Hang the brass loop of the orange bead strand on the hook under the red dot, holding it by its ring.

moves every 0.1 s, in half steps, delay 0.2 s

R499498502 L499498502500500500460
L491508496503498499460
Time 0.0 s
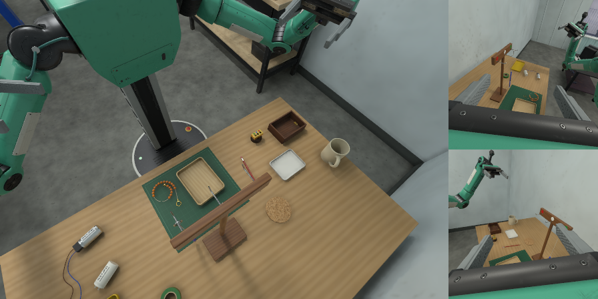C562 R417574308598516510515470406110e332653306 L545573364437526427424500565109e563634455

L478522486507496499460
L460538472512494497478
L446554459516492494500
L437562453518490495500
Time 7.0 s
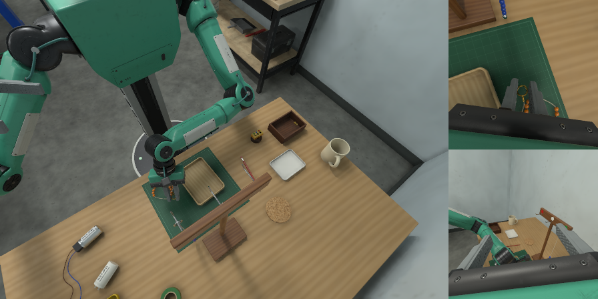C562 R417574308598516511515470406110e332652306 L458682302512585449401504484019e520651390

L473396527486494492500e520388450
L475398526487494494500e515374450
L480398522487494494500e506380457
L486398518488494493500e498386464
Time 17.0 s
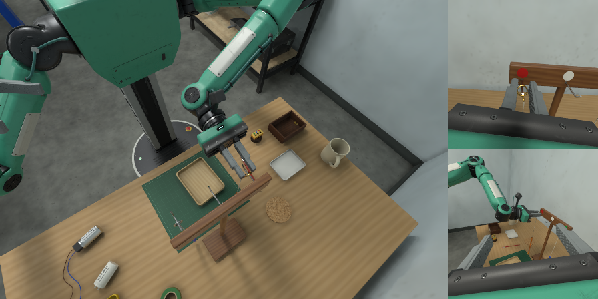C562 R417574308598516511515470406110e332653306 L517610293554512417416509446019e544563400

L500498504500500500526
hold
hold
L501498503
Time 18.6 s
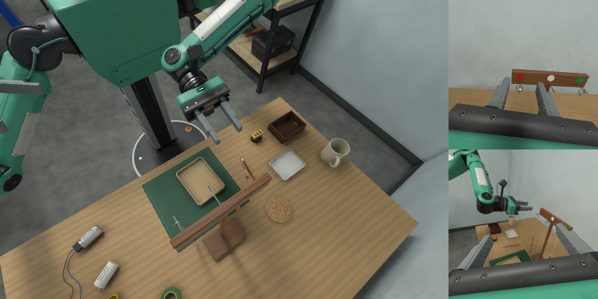C562 R417574308598516511515470406110e332652306 L503594313554512417416509447045e542550408

L495494511
hold
hold
hold
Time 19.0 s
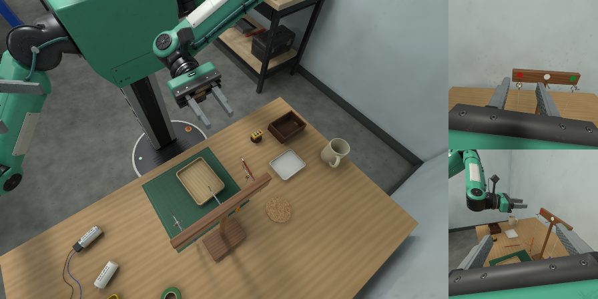C562 R417574308598516511515470406110e332653306 L501592316554512417416509446045e542548408

hold
hold
hold
hold
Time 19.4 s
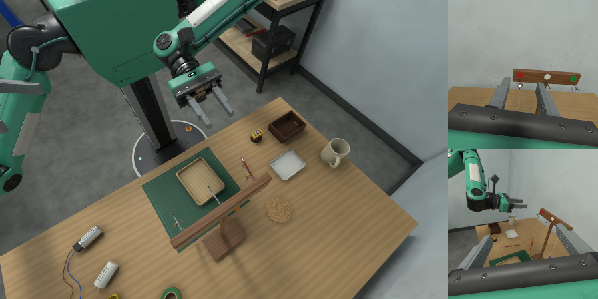C562 R417574308598516511515470406110e332653306 L501592316554512417416509446045e542548408

hold
hold
hold
hold
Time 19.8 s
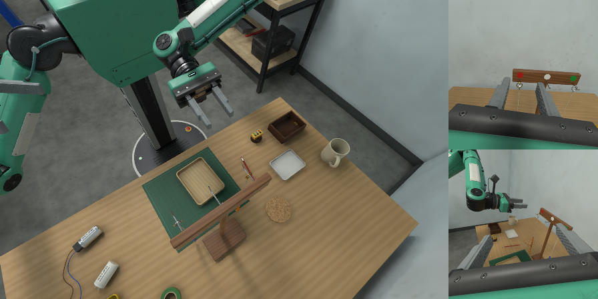C562 R417574308598516511515470406110e332653306 L501592316554512417416509446045e542549408

done
